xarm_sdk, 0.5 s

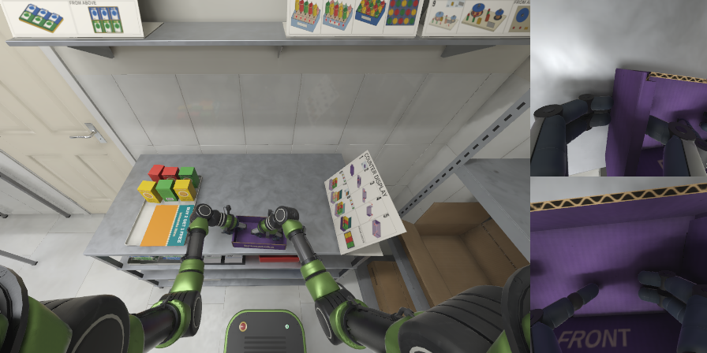R 475 -10 843, 1 2 -100, -5 -100 -2, 48, tips 0 -33 129, 12 32 130, -12 31 130. L 508 134 845, 10 -25 -96, -1 -97 25, 6, tips 0 8 130, 12 -15 130, -12 -16 129. Base. Head 0 50. Camera 107 0 1749, 64 0 -77, 0 -100 0
right.set_servo_cartesian([475.0, -10.4, 843.1, -178.9, -0.3, -2.8])
right.set_gripper_position(321)
right.move_thumb(0.0, -33.2, 129.4)
right.move_index(11.5, 31.5, 130.4)
right.move_middle(-11.5, 31.3, 130.3)
left.set_servo_cartesian([508.2, 134.4, 845.2, 165.2, -5.9, 0.9])
left.set_gripper_position(40)
left.move_thumb(0.0, 7.8, 129.8)
left.move_index(11.5, -14.5, 129.5)
left.move_middle(-11.5, -16.0, 129.4)
base.move(0.0, 0.0, 0.0)
head.move(0.0, 50.4)

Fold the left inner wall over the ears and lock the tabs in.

right.set_servo_cartesian([473.1, -13.4, 832.5, -179.8, 0.0, -3.0])
right.set_gripper_position(354)
right.move_thumb(0.0, -34.8, 131.4)
right.move_index(11.5, 34.5, 132.4)
right.move_middle(-11.5, 36.3, 133.3)
left.set_servo_cartesian([510.0, 139.1, 844.9, 182.9, -6.0, 0.9])
left.set_gripper_position(0)
left.move_thumb(0.0, -0.5, 123.3)
left.move_index(11.5, -11.3, 128.5)
left.move_middle(-11.5, -12.9, 128.6)
